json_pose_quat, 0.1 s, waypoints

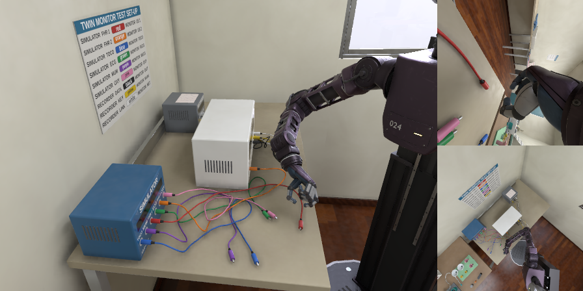R 363 -98 71, 61 44 -66, -59 81 0, 11, tips 15 23 90, 14 56 91, 6 36 62, -9 34 55, -18 33 50. Base. Camera 847 413 666, -36 -79 -49, -90 44 -4
{"arm": {"position": [0.363, -0.098, 0.071], "rotation": [0.394, -0.281, 0.866, 0.126], "gripper": 0.011, "thumb": [0.015, 0.023, 0.090], "index": [0.014, 0.056, 0.091], "middle": [0.006, 0.036, 0.062], "ring": [-0.009, 0.034, 0.055], "little": [-0.018, 0.033, 0.050]}, "base": [0.000, 0.000, 0.000]}

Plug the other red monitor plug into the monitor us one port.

{"arm": {"position": [0.364, -0.082, 0.069], "rotation": [0.390, -0.322, 0.850, 0.147], "gripper": 0.010, "thumb": [0.014, 0.023, 0.090], "index": [0.015, 0.055, 0.091], "little": [-0.017, 0.033, 0.050]}, "base": [0.000, 0.000, -0.001]}
